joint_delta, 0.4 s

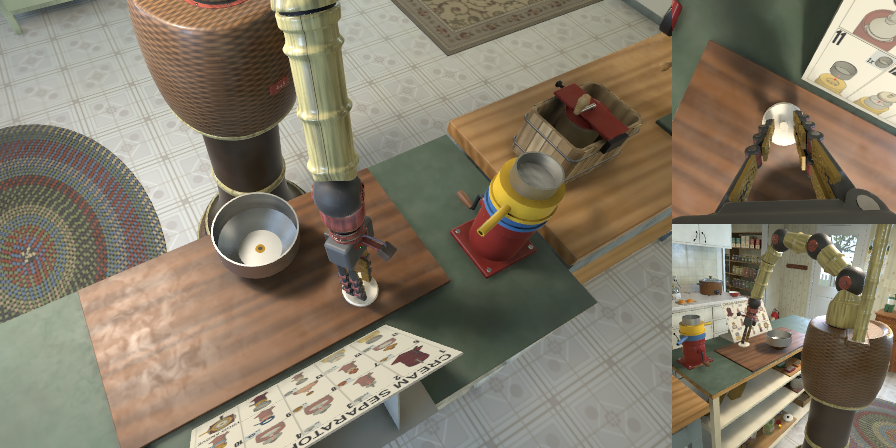R joints 24 54 20 83 34 13 115, 655 -238 53, 23 4 -97, 15 -99 0, 31. Torso joints 465. Base. Camera 847 -585 907, -32 42 -85, 76 64 3

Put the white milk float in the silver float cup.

R502497507496517503483469 B500500500
